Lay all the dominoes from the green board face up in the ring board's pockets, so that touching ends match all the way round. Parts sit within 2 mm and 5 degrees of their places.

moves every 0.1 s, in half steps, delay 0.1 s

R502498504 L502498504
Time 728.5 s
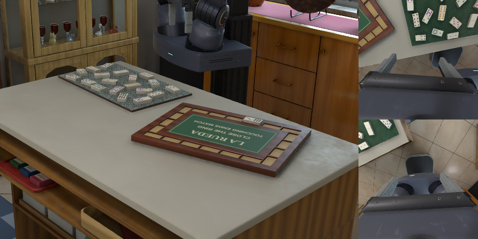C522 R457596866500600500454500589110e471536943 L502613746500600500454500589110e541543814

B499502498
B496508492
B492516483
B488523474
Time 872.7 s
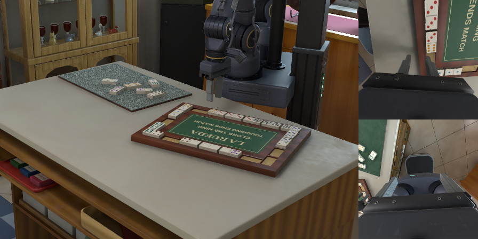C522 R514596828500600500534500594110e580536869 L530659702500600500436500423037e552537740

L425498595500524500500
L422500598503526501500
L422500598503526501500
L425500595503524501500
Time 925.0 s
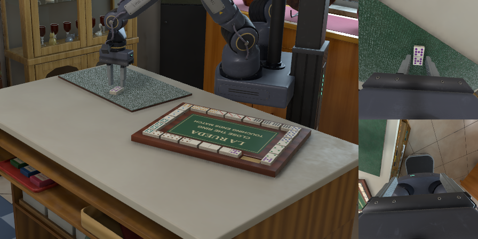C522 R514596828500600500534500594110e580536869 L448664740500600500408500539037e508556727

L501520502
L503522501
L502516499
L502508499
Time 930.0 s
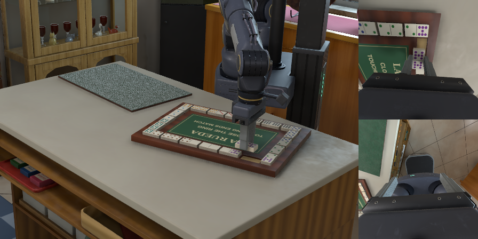C522 R514596828500600500534500594110e581536869 L550660612500600500450500413027e543578687

L513508486500494500500
L508506494
hold
L500500500
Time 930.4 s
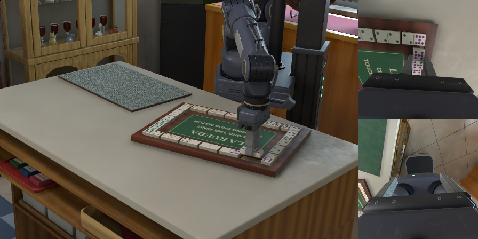C522 R514596828500600500534500594110e581536869 L553662609500600500453500412027e546583684

hold
L501498502
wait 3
L499498503
hold
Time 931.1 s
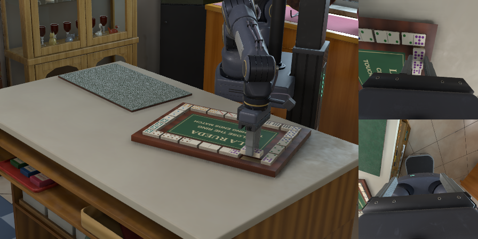C522 R514596828500600500534500594110e580536869 L553662608500600500453500412027e546583684

hold
hold
L501508502
L501518502
L501518502
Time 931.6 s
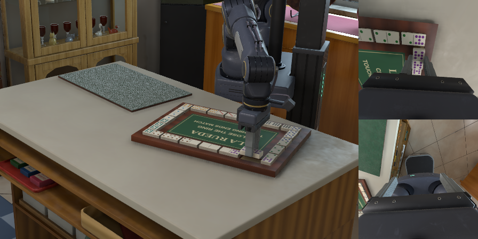C522 R514596828500600500534500594110e580536869 L553664609500600500453500412027e546584683

L501512502
L501508502
L499506503
hold
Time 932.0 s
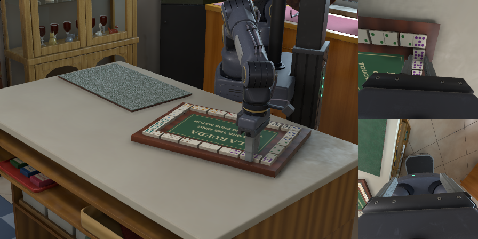C522 R514596828500600500534500594110e580536869 L553667609500600500453500412027e545585683

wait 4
L501500502
hold
hold
L501500502500500500510
hold
L501498502
hold
hold
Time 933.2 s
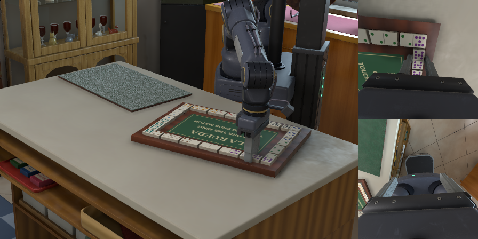C522 R514596828500600500534500594110e580536869 L553667609500600500453500412037e545585683

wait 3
L501484502
L501468502
L501448511
L501434524500500500540
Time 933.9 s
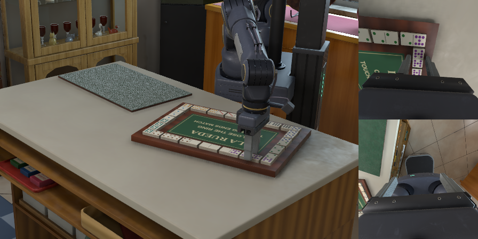C522 R514596828500600500534500594110e580536869 L553664609500600500453500412037e545584684

L501416542500500500540
L503410559500500500540
L503412580500500500540e498406571
L503420597500500500540
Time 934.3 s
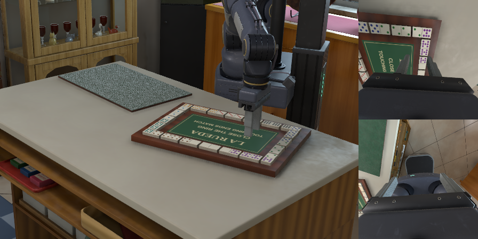C522 R514596828500600500534500594110e581536869 L553648616500600500453500412051e544570692

L504436608502500499540
L504450617502500499533
L505468619
L505480619
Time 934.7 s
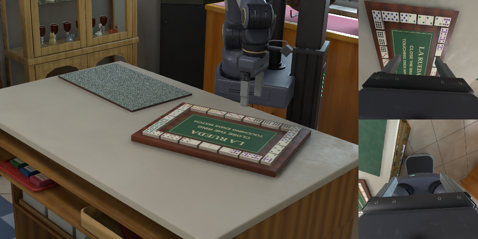C522 R514596828500600500534500594110e580536869 L553634638500600499453500412095e543550712

L504492613
L503496602
L504498586
L503498571
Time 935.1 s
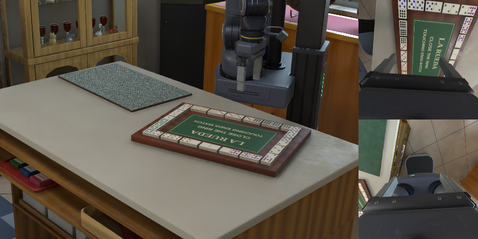C522 R514596828500600500534500594110e580536869 L554632661500600499453499412110e545540732

L502500548
L501500533
L501500520
L501498511
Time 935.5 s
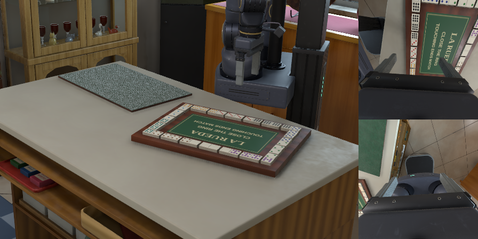C522 R514596828500600500534500594110e580536869 L554632672500600500453500412110e547537742

L502498504
hold
hold
hold
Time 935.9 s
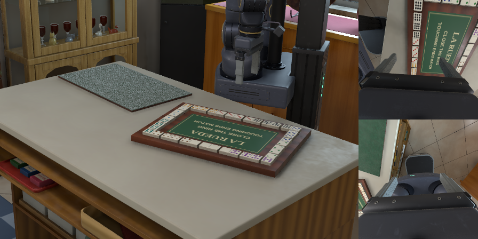C522 R514596828500600500534500594110e580536869 L554632674500600500453500412110e547537742

hold
L503498501
hold
hold
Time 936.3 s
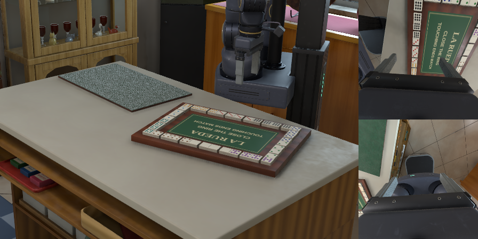C522 R514596828500600500534500594110e580536869 L554632674500600500453500412110e547537742

hold
hold
hold
hold
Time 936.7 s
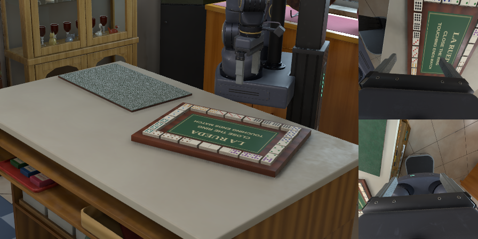C522 R514596828500600500534500594110e580536869 L554632674500600500453500412110e547537742

done
